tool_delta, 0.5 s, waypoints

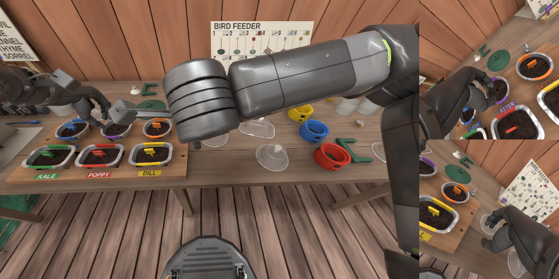R -28 284 237, -1 100 5, -3 -5 100, 32, tips 15 23 124, 24 70 125, 7 71 125, -10 40 66, -21 39 59. L -309 286 305, 2 100 1, -2 1 -100, 21, tips 15 -29 124, 24 -65 125, 6 -65 125, -10 -41 66, -21 -39 59. Base. Camera 395, 1 77 63, 100 -1 0

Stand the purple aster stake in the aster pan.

R380500500500499500501t500500500i500500500m500500500r500500500l500500500 L634417507499499497499t500499500i500500500m500500500r500500500l500500500 B500500500
